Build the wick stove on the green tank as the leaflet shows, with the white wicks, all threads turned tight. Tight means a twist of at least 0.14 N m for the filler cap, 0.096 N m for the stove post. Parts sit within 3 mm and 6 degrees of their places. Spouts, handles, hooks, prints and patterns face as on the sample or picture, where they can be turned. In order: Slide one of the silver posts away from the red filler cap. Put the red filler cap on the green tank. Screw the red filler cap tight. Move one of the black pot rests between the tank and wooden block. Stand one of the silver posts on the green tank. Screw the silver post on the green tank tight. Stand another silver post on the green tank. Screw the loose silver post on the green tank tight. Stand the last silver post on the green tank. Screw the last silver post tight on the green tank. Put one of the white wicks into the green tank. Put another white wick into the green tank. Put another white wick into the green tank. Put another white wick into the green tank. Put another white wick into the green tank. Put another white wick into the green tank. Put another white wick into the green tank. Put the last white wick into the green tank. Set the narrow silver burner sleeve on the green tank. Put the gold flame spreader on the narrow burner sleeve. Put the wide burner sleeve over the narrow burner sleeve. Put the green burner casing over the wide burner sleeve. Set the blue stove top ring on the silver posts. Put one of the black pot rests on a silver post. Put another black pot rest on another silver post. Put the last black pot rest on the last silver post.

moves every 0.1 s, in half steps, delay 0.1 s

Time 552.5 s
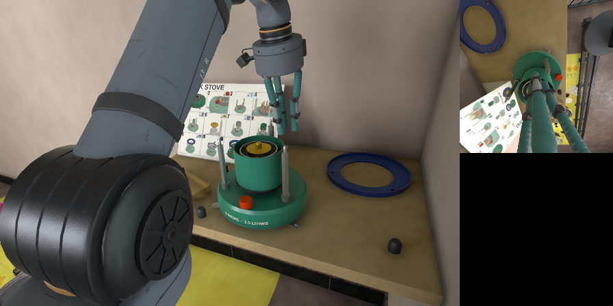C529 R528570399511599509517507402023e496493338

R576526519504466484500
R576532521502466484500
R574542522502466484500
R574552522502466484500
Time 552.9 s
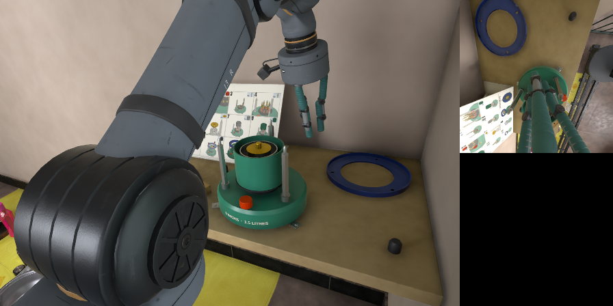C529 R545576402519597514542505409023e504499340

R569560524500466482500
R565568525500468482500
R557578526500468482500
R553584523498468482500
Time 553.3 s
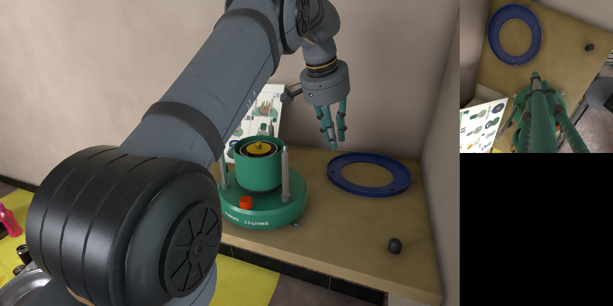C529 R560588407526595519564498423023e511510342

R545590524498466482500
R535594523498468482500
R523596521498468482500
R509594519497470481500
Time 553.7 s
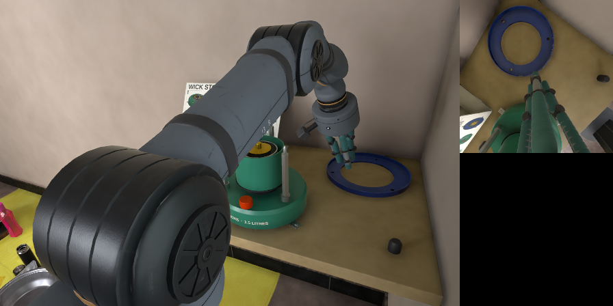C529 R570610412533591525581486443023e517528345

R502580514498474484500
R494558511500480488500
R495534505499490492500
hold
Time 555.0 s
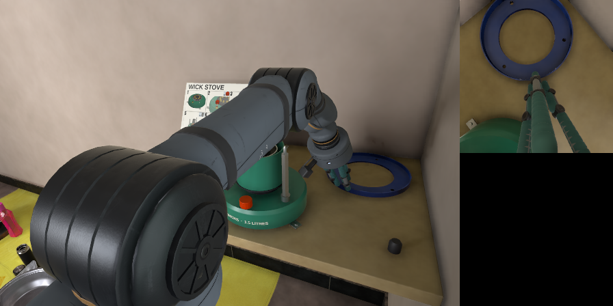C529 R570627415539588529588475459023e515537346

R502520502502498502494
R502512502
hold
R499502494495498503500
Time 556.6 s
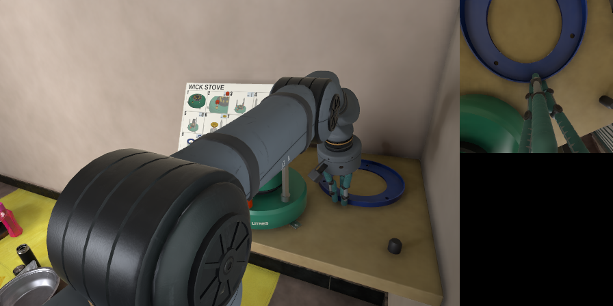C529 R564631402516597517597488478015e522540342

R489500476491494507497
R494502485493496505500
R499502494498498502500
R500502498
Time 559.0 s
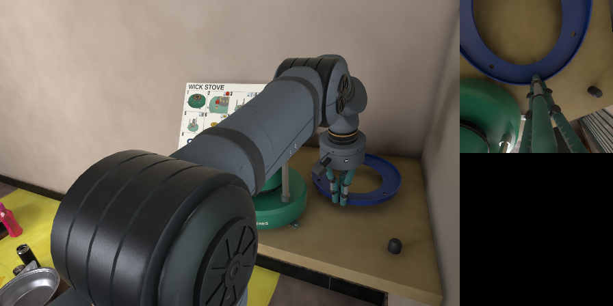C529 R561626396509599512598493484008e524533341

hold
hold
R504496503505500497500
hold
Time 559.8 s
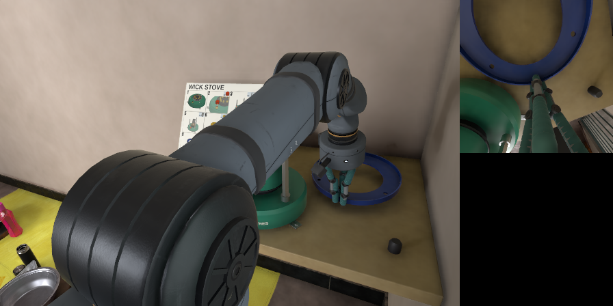C529 R561626396510599512598492483008e524532341

hold
R503498505
hold
R503498505
hold
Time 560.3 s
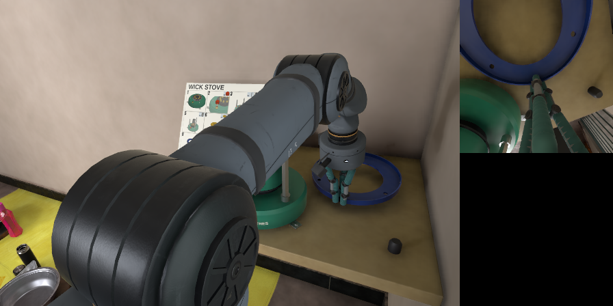C529 R562626396510599512598492483008e524532341

hold
R502476502
R502450502
R498420500
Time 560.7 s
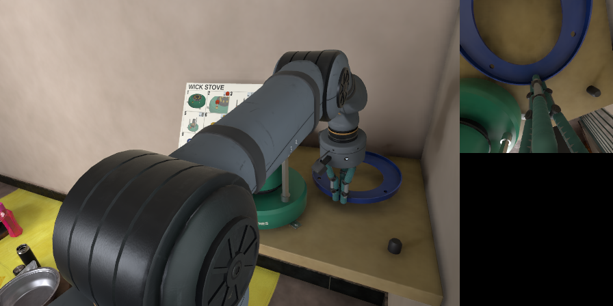C529 R562623397510599513598492483008e524531341

R491402495
R483390494
R473390490500500500500
R459394488
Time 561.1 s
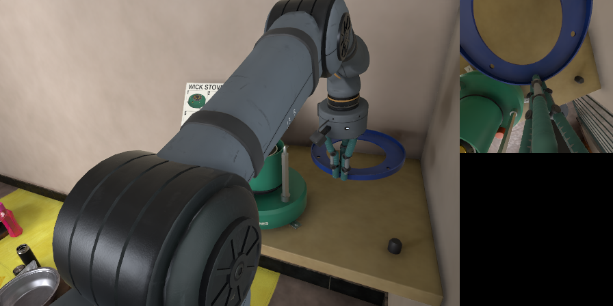C529 R559603395510599513598492483008e522515338

R447402487500500502500
R433410485498500502500
R423418485
R411430488498498500500
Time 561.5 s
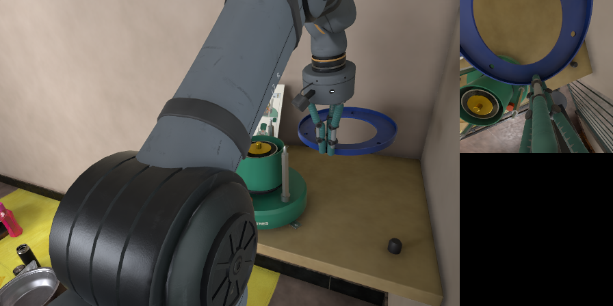C529 R547583392509599511598493483008e515499334

R403442487498500502500
R397454488497500504500
R392464489497500504500
R388474493498500502500
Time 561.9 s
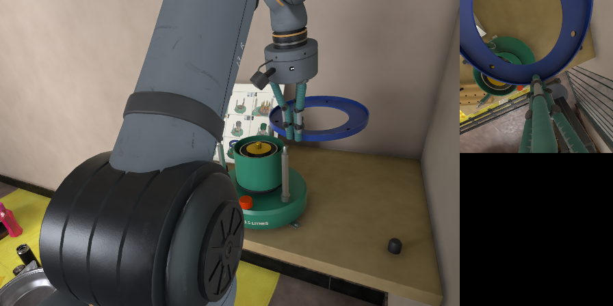C529 R527571389507599509598495483008e502487329

R388484495498500502500
R388494495498498502500
R394502495498498502500
R411510498
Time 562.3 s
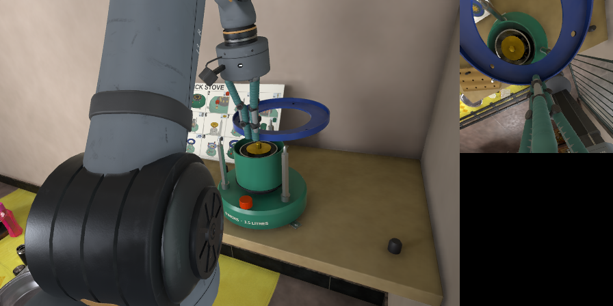C529 R500569388505600506599496484008e486480327

R436516499500500500500
R466520499500500500500
R490522499
R500514502
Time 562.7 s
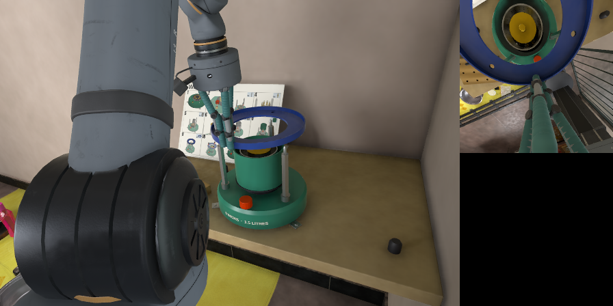C529 R491574388505600505599496484008e482480329

hold
hold
hold
hold
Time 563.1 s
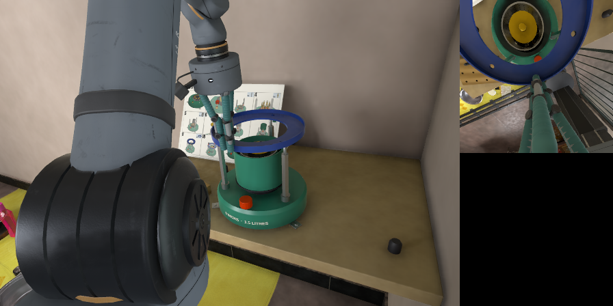C529 R491574388504600505599496484008e482481329

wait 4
R500496498
hold
hold
R500498500
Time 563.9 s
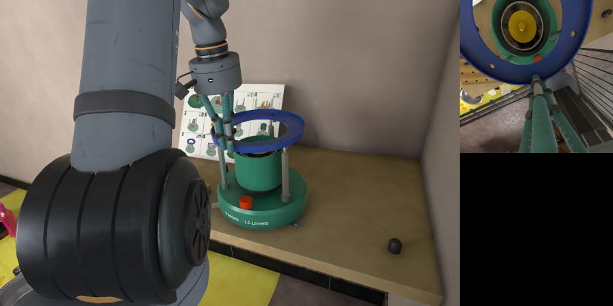C529 R491574388504600505599496484008e482480329

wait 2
R500502502502502500500
R498508502
R500510502500500500500
R500508500
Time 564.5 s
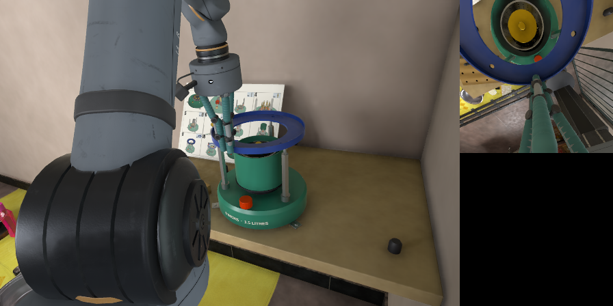C529 R491576388504600505599497483008e482481330

R500506500
R500510500
R500514500
R500518500
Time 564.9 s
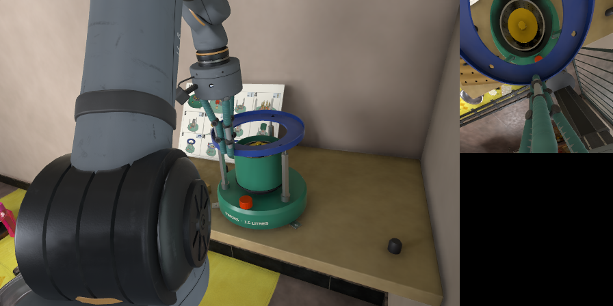C529 R491577388504600505599497484007e482481330

R500524500
R500528500
hold
hold
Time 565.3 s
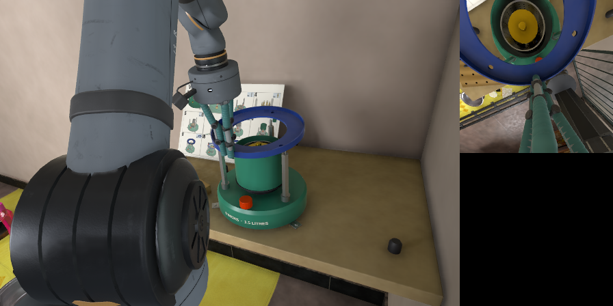C529 R491578388506599509599496484007e481481329

hold
hold
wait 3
R502512500489502507500
R502502500487502508500
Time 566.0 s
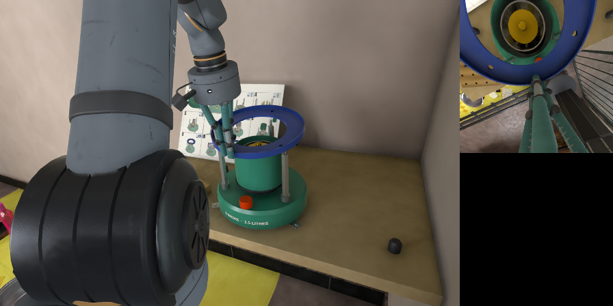C529 R491578388506599509599496484007e481481329

R502494500487502508500
R502490500
R502492498495500503500
hold
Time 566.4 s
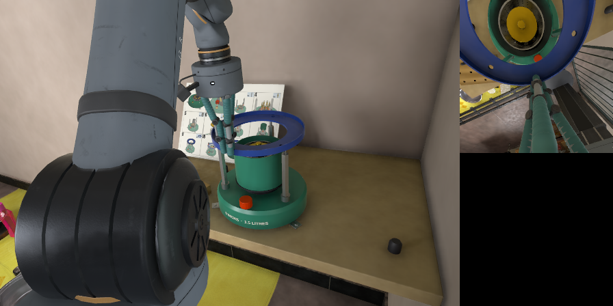C529 R491576388502600501599498483007e483483332

R500498500
hold
hold
hold
hold
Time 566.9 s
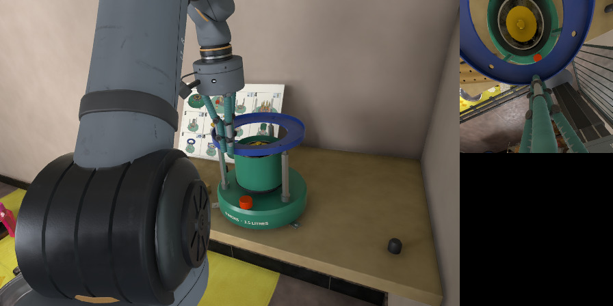C529 R491576388501600500599499484007e483483332

hold
hold
R502500500
R502502500
hold
R500500500
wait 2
R500496500
R500492500
R500492500
hold
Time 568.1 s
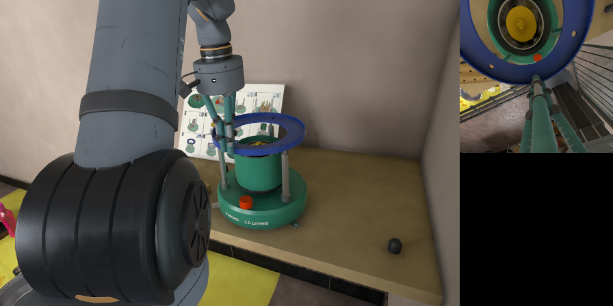C529 R491576388501600500599499484007e483483332

hold
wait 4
R500500500
R500504500503500496500
R500506500
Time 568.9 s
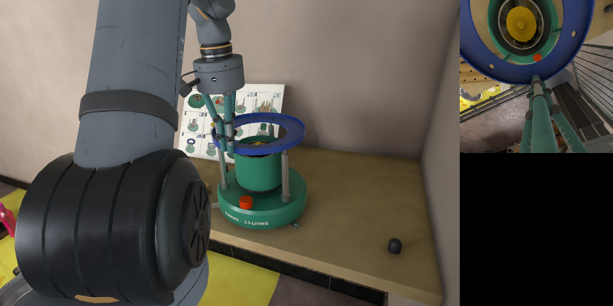C529 R491576388501600500599499484007e483483332

R498506500
R500508500
R500512500
R500516500
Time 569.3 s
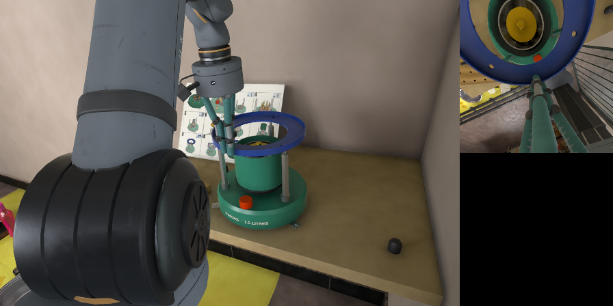C529 R491577388503600502599498484007e483483332

R500522500
R500526500
R500530500
hold
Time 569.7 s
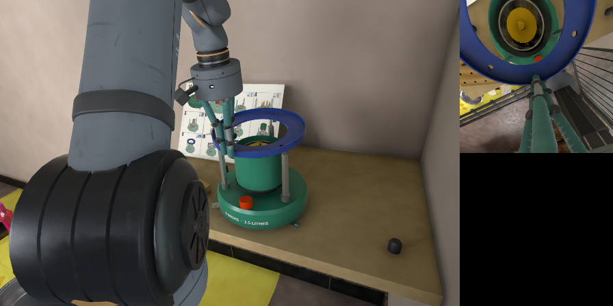C529 R491578388504600505599497483007e482482331

R500526502
hold
hold
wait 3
R500516502487500506500
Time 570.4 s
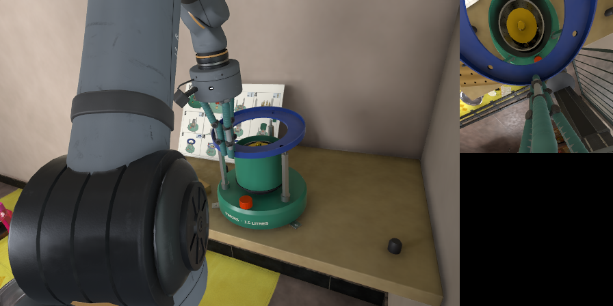C529 R491578388505600505599496483007e482482331

R500506502485500508500
R500500502485498508500
R500498502489498507500
R500500502
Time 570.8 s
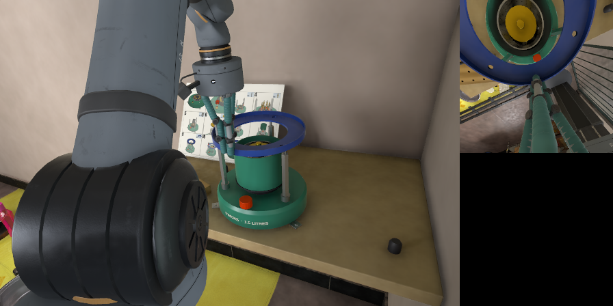C529 R491576388502600498599498484007e483484333

hold
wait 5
R500498500
R500496498
R500496498
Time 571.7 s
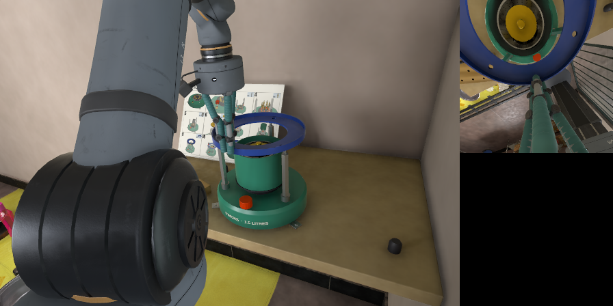C529 R491576388501600498599499484007e483485334

hold
hold
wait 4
R500498498
R498496498500498498500
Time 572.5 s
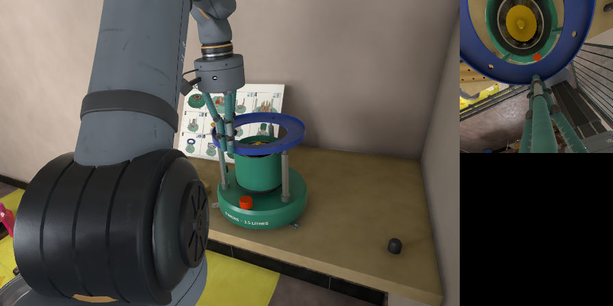C529 R491575388500600497599499484007e483485334

hold
hold
hold
hold
